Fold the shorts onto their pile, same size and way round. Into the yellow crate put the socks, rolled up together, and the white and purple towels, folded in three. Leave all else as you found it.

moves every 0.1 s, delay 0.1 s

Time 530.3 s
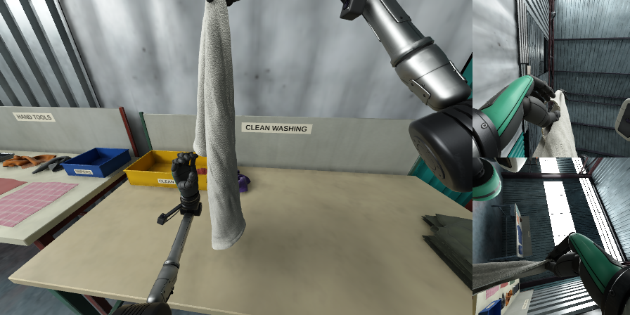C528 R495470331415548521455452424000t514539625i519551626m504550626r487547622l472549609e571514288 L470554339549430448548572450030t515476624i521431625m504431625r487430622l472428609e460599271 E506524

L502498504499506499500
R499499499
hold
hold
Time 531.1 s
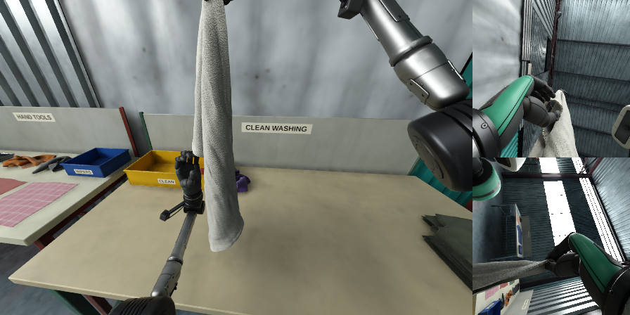C528 R495470331415548521455452424000t514539625i519551626m504550626r487547622l472549609e570514288 L471553340545429445545571446030t515476624i521431625m504431625r487430622l472428609e461597273 E506524

hold
hold
hold
hold
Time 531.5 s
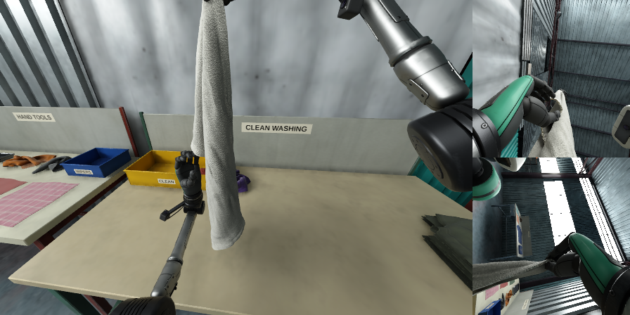C528 R495470331415548521455452424000t514539625i519551626m504550626r487547622l472549609e570514288 L471553340545429446545571446030t515476624i521431625m504431625r487430622l472428609e461597273 E506524

hold
hold
hold
hold
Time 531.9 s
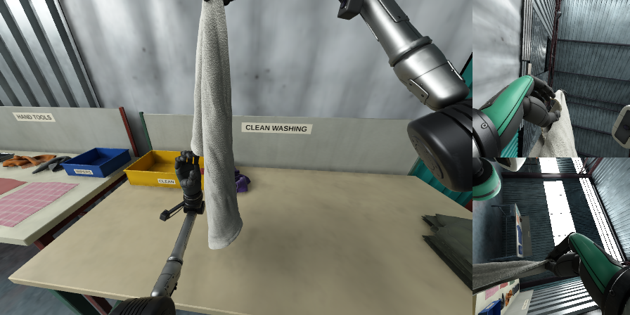C528 R495470331415548521455452424000t514539625i519551626m504550626r487547622l472549609e570514288 L471554340545429446545571446030t515476624i521431625m504431625r487430622l472428609e461597273 E506524

hold
hold
hold
hold
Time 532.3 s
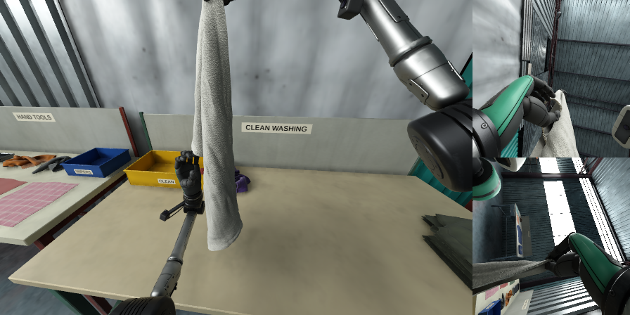C528 R495470331415548521455452424000t514539625i519551626m504550626r487547622l472549609e570514288 L471553340545429446545571446030t515476624i521431625m504431625r487430622l472428609e461597273 E506524

hold
hold
hold
hold
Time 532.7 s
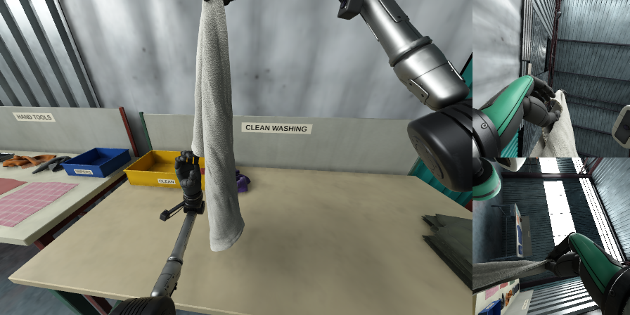C528 R495470331415548521455452424000t514539625i519551626m504550626r487547622l472549609e570514288 L471553340545429446545571446030t515476624i521431625m504431625r487430622l472428609e461597273 E506524

hold
hold
hold
hold
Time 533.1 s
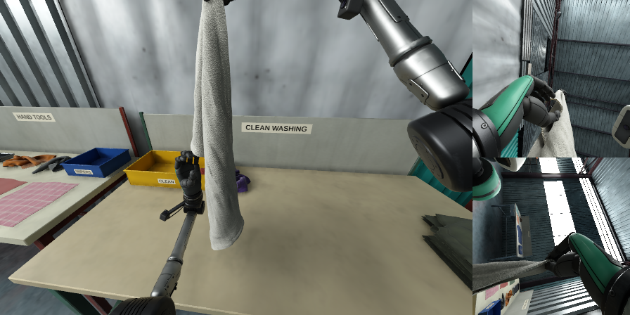C528 R495470331415548521455452424000t514539625i519551626m504550626r487547622l472549609e570514288 L471553340545429446545571446030t515476624i521431625m504431625r487430622l472428609e461597273 E506524

hold
hold
hold
hold
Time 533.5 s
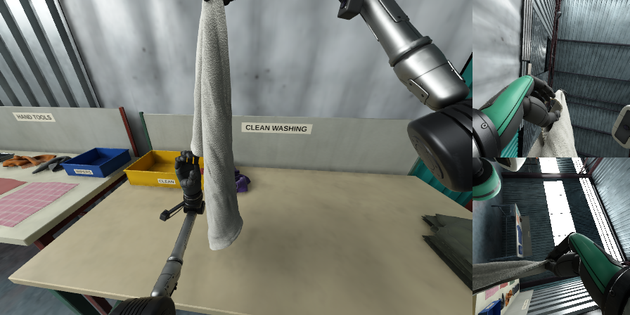C528 R495470331415548521455452424000t514539625i519551626m504550626r487547622l472549609e570514288 L471553340545429446545571446030t515476624i521431625m504431625r487430622l472428609e461597273 E506524

hold
hold
L502497503
L503495506499500499500
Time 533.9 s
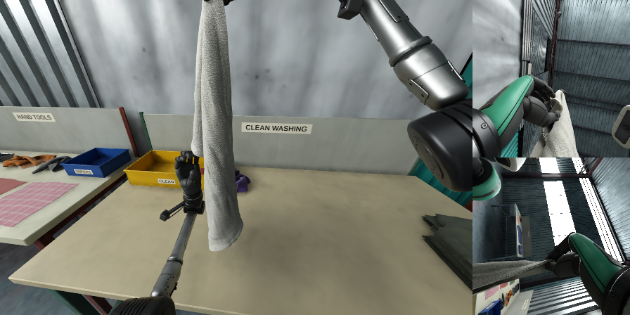C528 R495470331415548521455452424000t514539625i519551626m504550626r487547622l472549609e570514288 L471553340545429446545571446030t515476624i521431625m504431625r487430622l472428609e461597273 E506524

L505492509497500498500
L506490510496500497500
L507487510496500497500
L507485509496500496500
